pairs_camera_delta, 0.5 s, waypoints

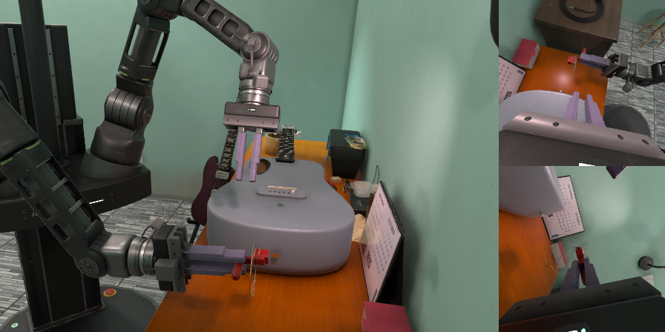R -18 167 677, 99 2 -15, -4 -93 -37, 13. L -7 19 788, -11 99 -11, -99 -9 13, 16. Camera 1265, 4 -94 -34

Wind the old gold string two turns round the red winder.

R: position x=+8 y=+38 z=+10 rotation rx=-0.9 ry=-2.2 rz=+7.1 grip=-13 | L: position x=+0 y=+0 z=+0 rotation rx=+0.0 ry=+0.1 rz=-0.1
